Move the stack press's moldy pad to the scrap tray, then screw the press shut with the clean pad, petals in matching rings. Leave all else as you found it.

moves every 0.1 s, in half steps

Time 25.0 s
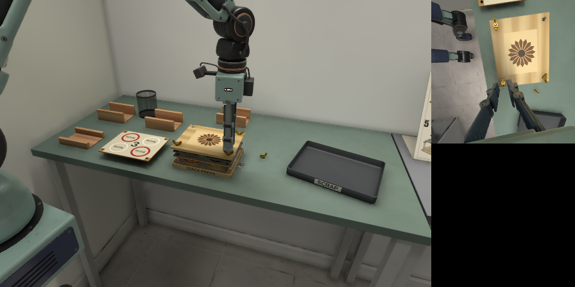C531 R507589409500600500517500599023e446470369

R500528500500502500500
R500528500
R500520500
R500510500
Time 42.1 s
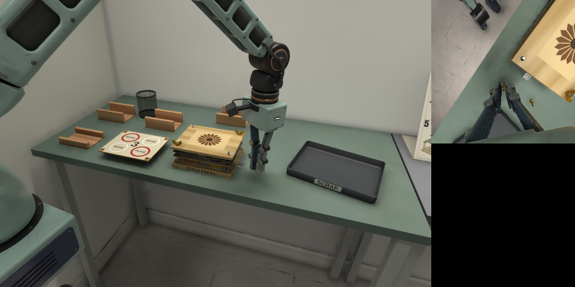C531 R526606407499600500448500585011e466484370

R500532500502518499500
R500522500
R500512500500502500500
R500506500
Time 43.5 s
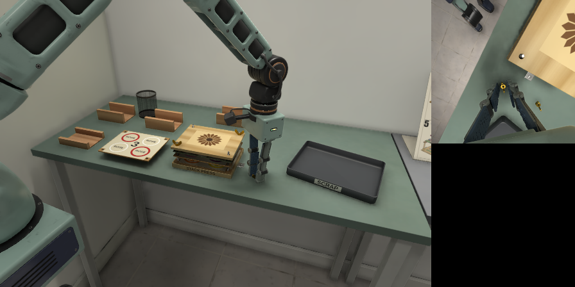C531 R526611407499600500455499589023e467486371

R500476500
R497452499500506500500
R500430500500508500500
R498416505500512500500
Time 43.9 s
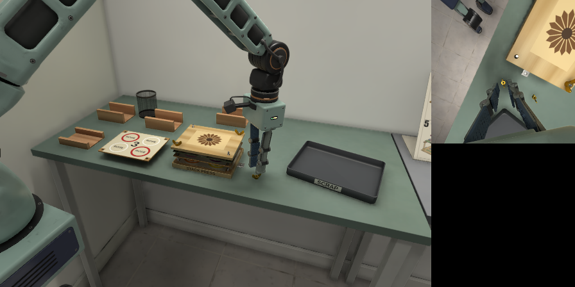C531 R526601407500600501459499591023e464482369

R495418513500516500500
R490434531500522500500
R486458543498528501500
R480482559498532501500
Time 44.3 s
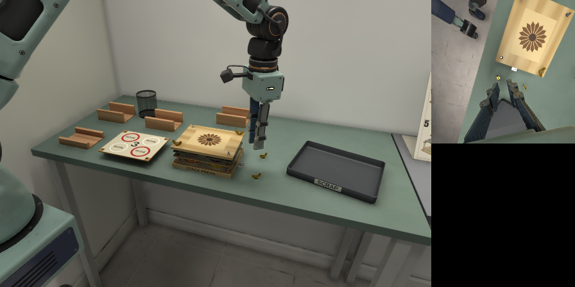C531 R524587413500600500474499597023e458478370

R478496569500534500500
R478502573500536500500
R476502574500536500500
R479504566500532500500
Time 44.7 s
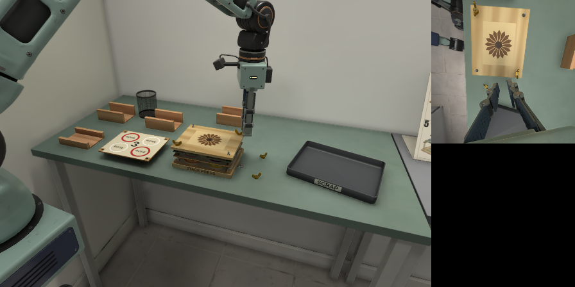C531 R519587428499600500501500600023e455482379

R483502556502526499500
R486502539502520499500
R491500524500512500500
hold
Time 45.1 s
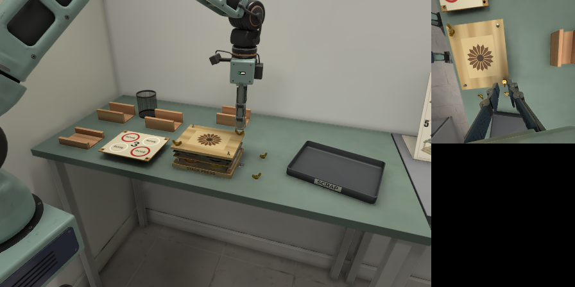C531 R516587437500600500516500599023e454486384

R501500502
hold
hold
R500508500500502500500
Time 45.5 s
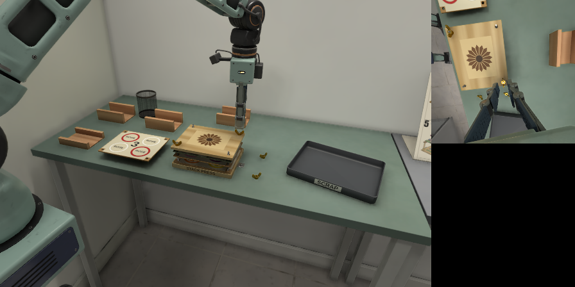C531 R516587437499600500517500599023e454486384

R500516500
R500526500
R500530500
R500526500
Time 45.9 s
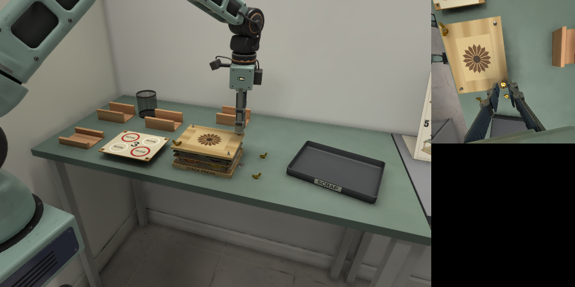C531 R516592437499600500517500598023e455488385

R501516502502502499500
hold
hold
hold
R500500500500500500477
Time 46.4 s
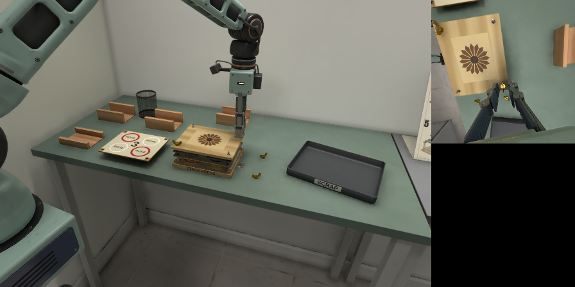C531 R516594438500600500518500598023e455488385

hold
hold
hold
R500500500
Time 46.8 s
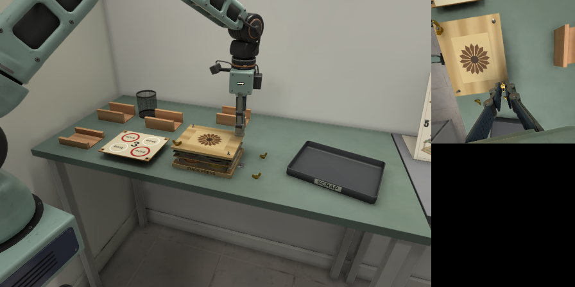C531 R516594437500600500518500598011e455488385

hold
R500500500500474500500
R500500500500430500500
R502500499500400500500
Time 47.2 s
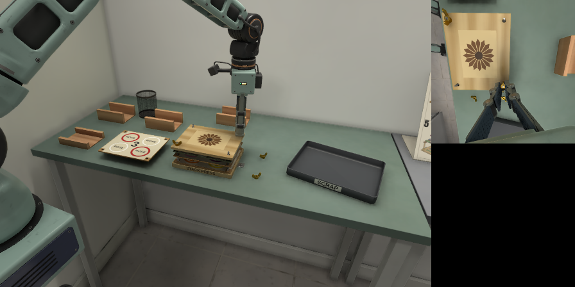C531 R516594438500600500494500600010e456488384

R502500499500390500500
R502500499500388500500
R502500499500388500500
R502500499500414500510
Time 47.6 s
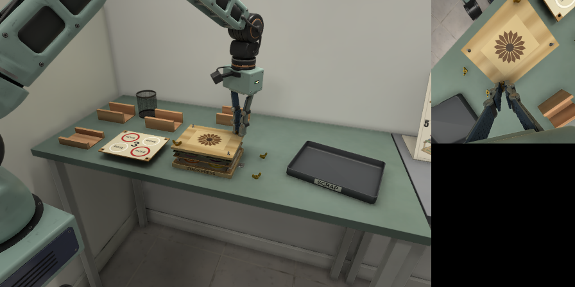C531 R516594438500600501422499563010e461487380

R502500499500458500509
hold
hold
hold
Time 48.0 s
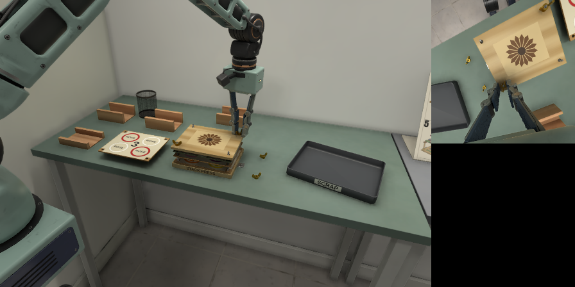C531 R516594437500600501412499547019e462487379

hold
R506500513
R513500525
R516502530
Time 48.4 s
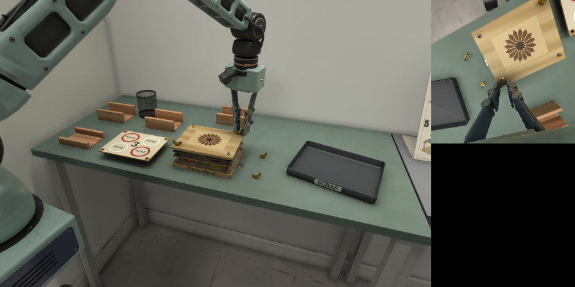C531 R518594441499600501412499547019e463490380

R514502527
R509500516
hold
R500500500
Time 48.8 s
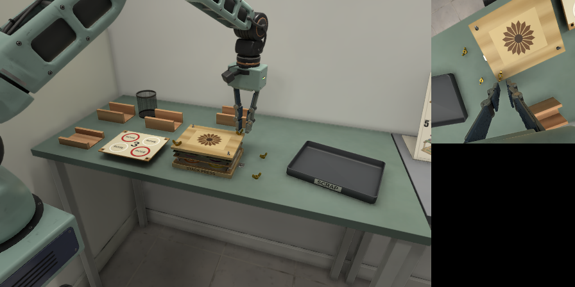C531 R519594444499600501412499548019e464493383

R500500500500500500481
hold
R500500500
hold
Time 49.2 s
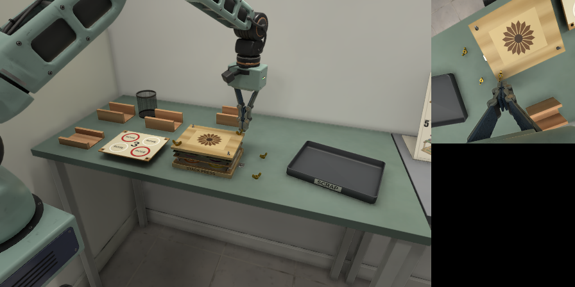C531 R519594444499600501412499548000e464493383

hold
hold
R483496510
R465494511
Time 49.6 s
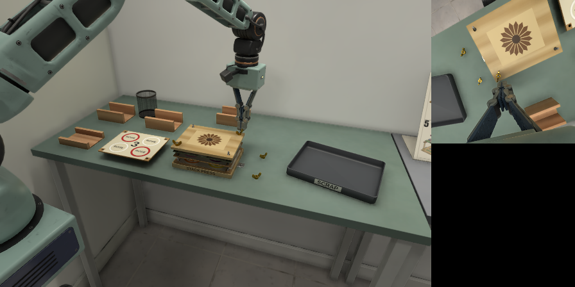C531 R517594445499600501412499547000e463493383

R456494489
R460498459500498500500
R478498444
R496500447500498500500
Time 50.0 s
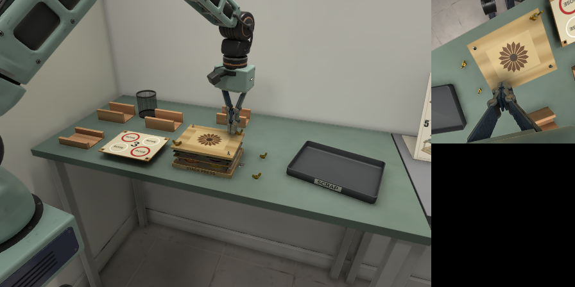C531 R510593437500600501412499547000e458484378

R522500460
R540500471498496501500
R546500484
R538500503
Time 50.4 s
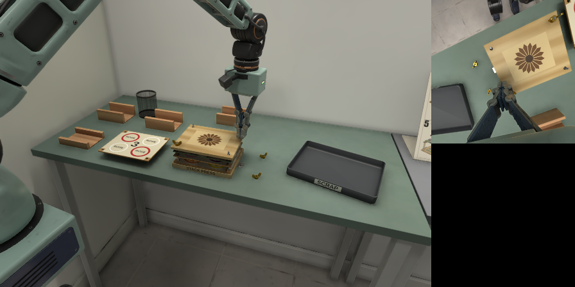C531 R517593431499600500411499545000e462484375

R531500526500498500500
R525500542500496500500
R513500545
R495500537499498498500
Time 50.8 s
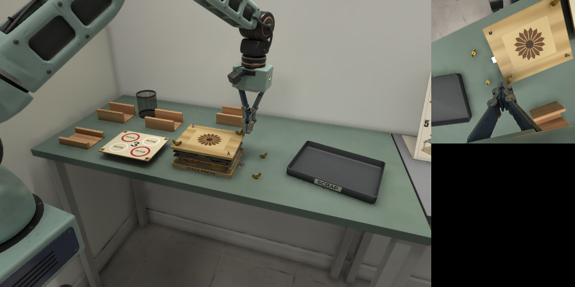C531 R522593439499600500410499543000e465491380

R474500531501498497500
R458500525502498499500
R454500514
R462500497500498500500
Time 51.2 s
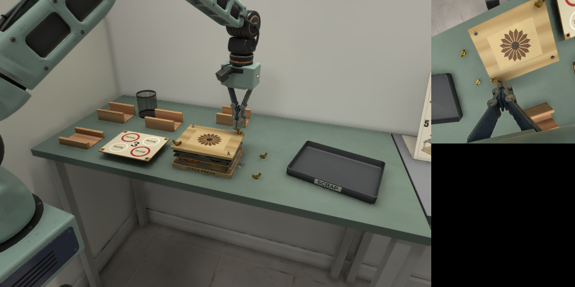C531 R514593443500600500409500542000e462490382

R471500474500496500500
R477500458
R489500455499498503500
R505498463
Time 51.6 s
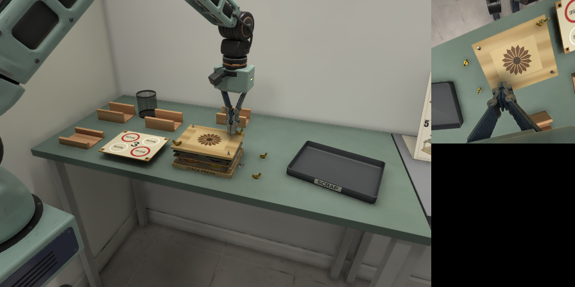C531 R510593436500600501408499539000e458483377

R526500469500498500500
R542500475500498500500
R549500487498498501500
R539500505498496501500
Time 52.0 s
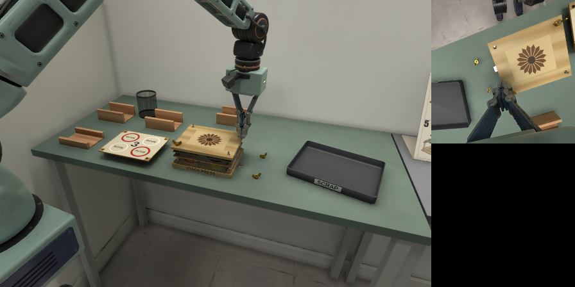C531 R517593431499600500408499538000e462485375

R528500529
R523500542501498497500
R509500546
R493500538500498500500
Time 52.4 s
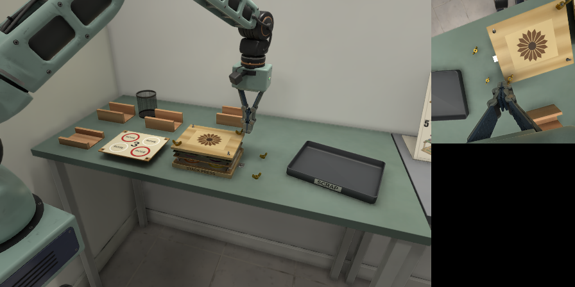C531 R522593440499600500407499536000e465491379

R472500530500496500500
R457500521
R452500510502498499500
R461500495502498499500
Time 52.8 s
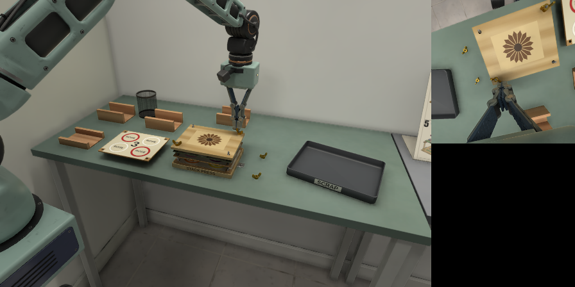C531 R513593443500600501406500534000e462490381

R472500471501498502500
R479500457499498503500
R492500453498498501500
R510498463500498500500
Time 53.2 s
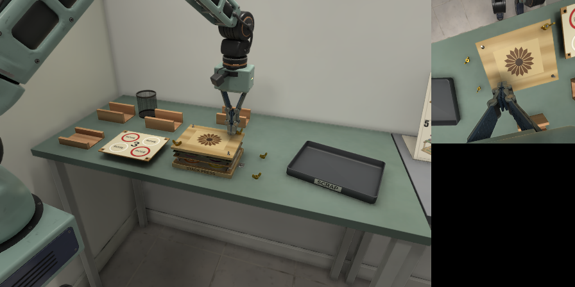C531 R510593435500600501405500532000e459483377

R529500472500498500500
R543500479498496501500
R549500492
R539500509500498500500
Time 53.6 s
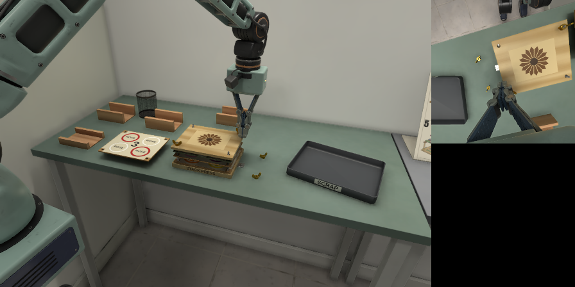C531 R519593432499600500405499530000e463485375

R526500530500498500500
R518500545500498500500
R505500546502498499500
R489500535502496499500
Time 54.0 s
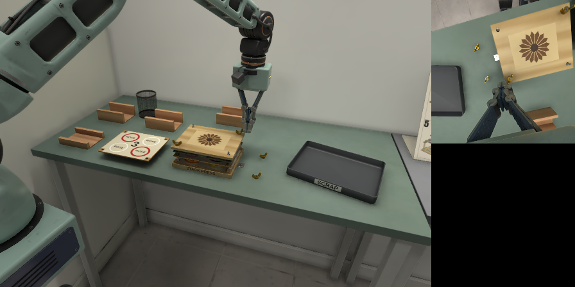C531 R521593440499600500404499529000e466492379

R470498526
R454500520499498498500
R453500508500498500500
R463500490500498500500
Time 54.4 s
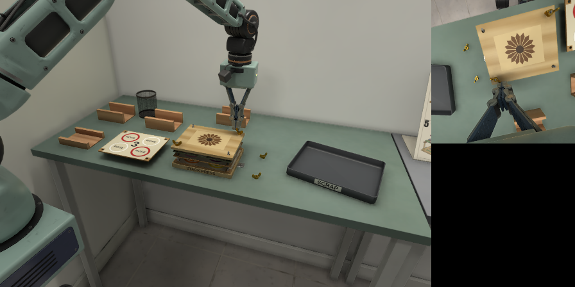C531 R513593443500600500404500527000e462489381

R477498468500498500500
R482500455
R494500452498498501500
R514498461
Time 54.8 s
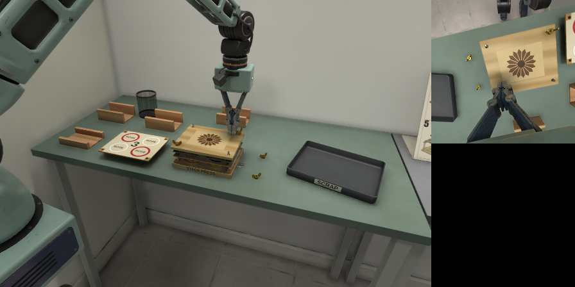C531 R510593435500600500403500525000e459483376

R532500473500498500500
R545500482500496500500
R545500498
R536500513498498501500
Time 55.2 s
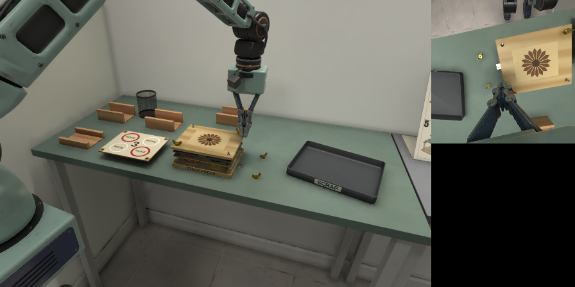C531 R519592432500600501403499523000e463485374

R523500532500498500500
R513500545500498500500
R500500544500496500500
R487502536
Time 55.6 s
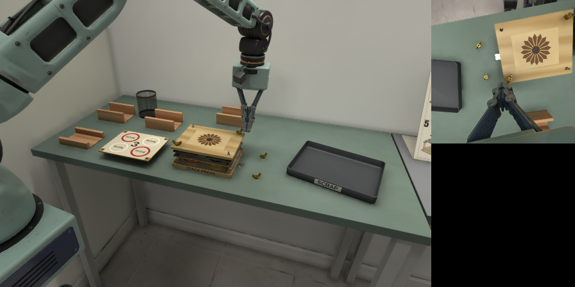C531 R521593441499600500402499521000e466492379

R469500524
R455498513502498499500
R456498500502496499500
R466500487
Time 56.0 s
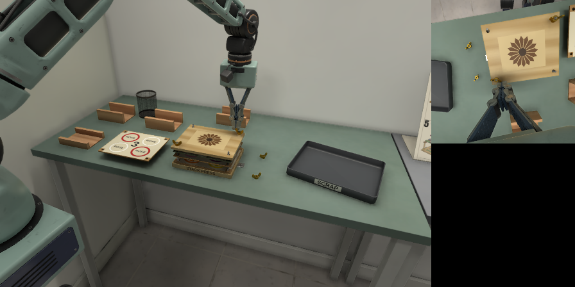C531 R512592442500600501402500519000e462488380

R478500470500498500500
R487500455498498501500
R500500456498498501500
R513500466500498500500
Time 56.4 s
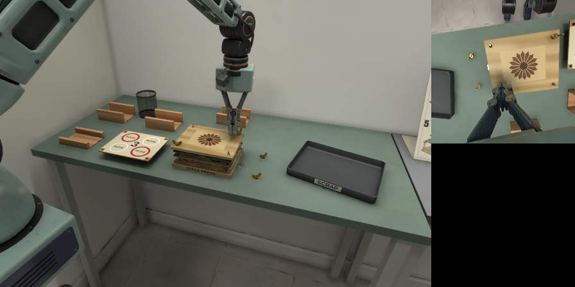C531 R511592434500600500402500518000e460483375

R532500477500496500500
R545500487
R545502502
R535500515500498500500
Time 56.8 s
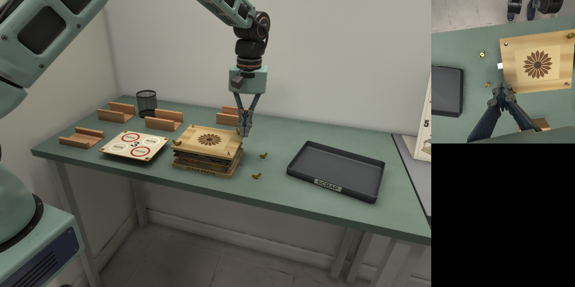C531 R519593433499600500401499516000e464485374

R521500532500496500500
R510500543
R498500545500498500500
R487500536500498500500
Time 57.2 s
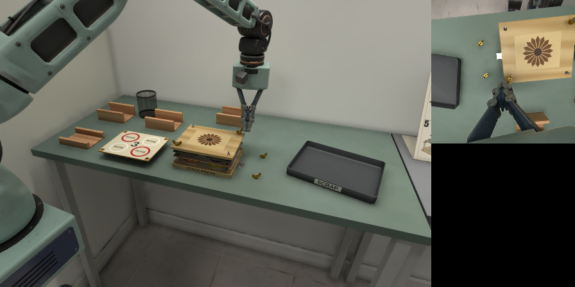C531 R521592441499600500401499514000e466492379

R489504525
R495506518
R498504510
hold
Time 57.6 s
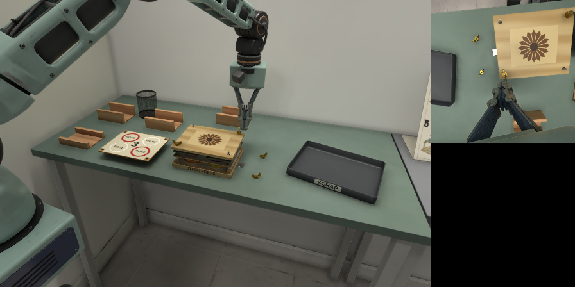C531 R519593444499600500401499513000e466494382

hold
hold
R502500499500500500523
hold
R500502500
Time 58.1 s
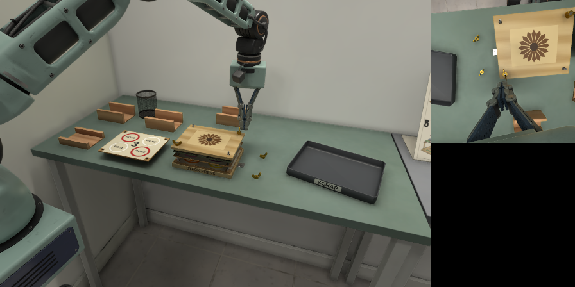C531 R520593444499600500401499513004e466494382

hold
hold
hold
R497498499
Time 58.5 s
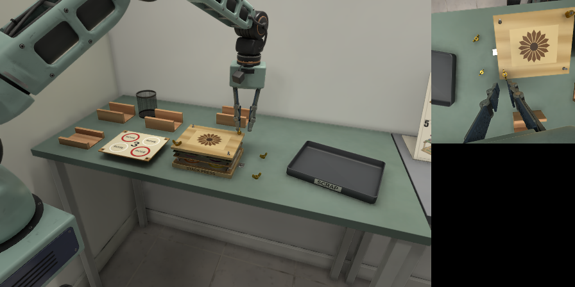C531 R519593444499600500401499513023e466494382

R489500496
R481500491500498500500
R483500481
R491498474
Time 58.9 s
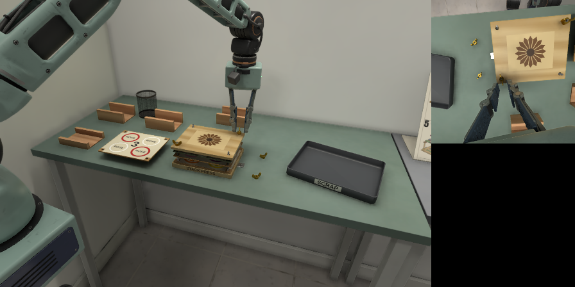C531 R516593441499600500401499512023e464491380

R496500471
R497500479500498500500
R499500487
R498500496500500500500
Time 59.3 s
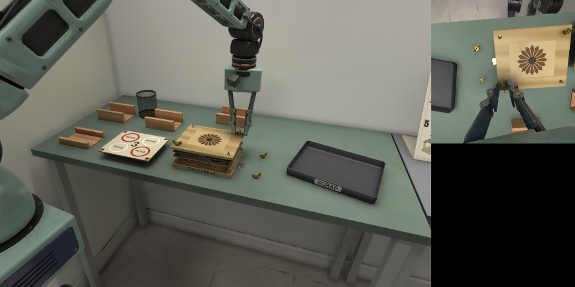C531 R516593437499600500401499512023e463487377

hold
R501500502500500500477
hold
R500500500
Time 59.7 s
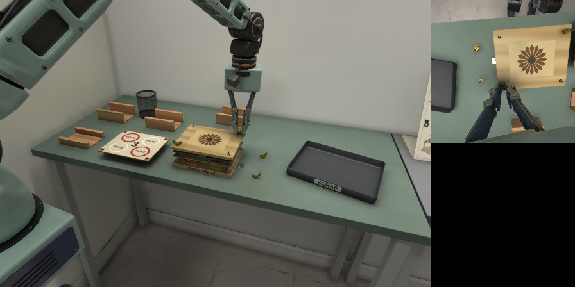C531 R516593438499600501401499512011e463487377

hold
hold
hold
hold
R502496499
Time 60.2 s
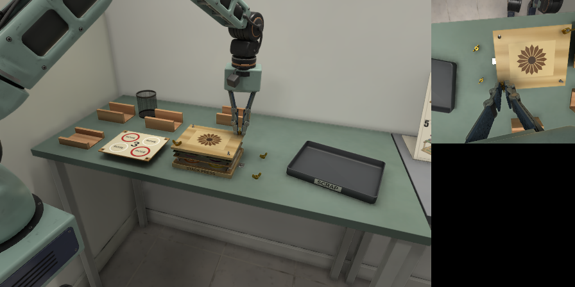C531 R516593438499600501401499512011e463487377

R502490499
hold
hold
hold
R500490500
